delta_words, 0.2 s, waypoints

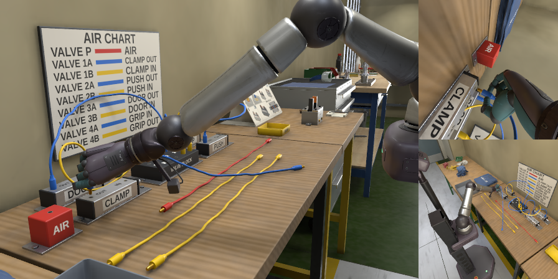R -279 284 784, -67 44 60, -63 8 -77, 4, tips 19 33 106, 18 58 108, 7 46 62, -10 43 55, -22 42 51. Base. Camera 366, 0 24 97, 100 2 0

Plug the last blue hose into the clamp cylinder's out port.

R left 1 down 5 tipaway 1 tipright 1 close 4t500506497i501493496m500500500r500500500l500500500
